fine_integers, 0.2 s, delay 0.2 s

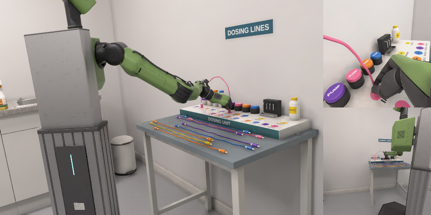R 453 -669 879, 57 -36 -74, -53 -85 1, 0, tips 16 40 124, 17 54 125, 7 44 63, -10 42 56. Base. Camera -1126 -566 1220, 96 18 -19, 16 -98 -9
45287,-66907,87878,26450,-7548,10273,0,1600,3994,12378,1656,5392,12514,674,4434,6338,-1025,4220,5642,0,0,0

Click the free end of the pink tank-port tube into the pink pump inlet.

45323,-66821,88231,26339,-8149,9907,559,1542,2856,12374,1525,6541,12520,575,4332,7228,-1024,4121,6136,-3,0,1
